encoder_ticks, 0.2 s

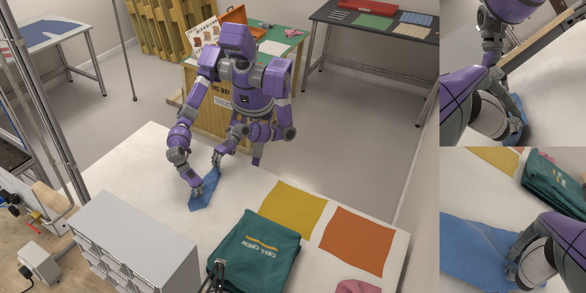R joints 87 6 -39 41 66 -70 -57, 643 -17 825, 0 0 -100, 31 95 0, 1, tips 16 43 121, 21 58 124, 4 60 123, -12 58 122. L joints 27 18 -38 127 -14 -56 29, 452 1 847, 44 -16 -88, -83 30 -47, 0, tips 16 -44 122, 21 -57 125, 4 -54 124, -13 -51 122. Torso joints 413. Base. Camera 1565 534 2067, -68 -31 -67, -40 92 -2
3034,2112,1599,2519,2798,1253,1402,1,16,43,121,21,58,124,4,60,123,-12,58,122,2358,2250,1613,3496,1893,1413,2375,0,16,-44,122,21,-57,125,4,-54,124,-13,-51,122,413,0,0,2048

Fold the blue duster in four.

3031,2114,1599,2523,2797,1252,1403,0,16,45,120,21,55,123,4,59,123,-12,58,122,2358,2250,1613,3496,1893,1413,2375,0,16,-52,119,21,-49,123,4,-53,123,-13,-51,122,413,0,0,2048
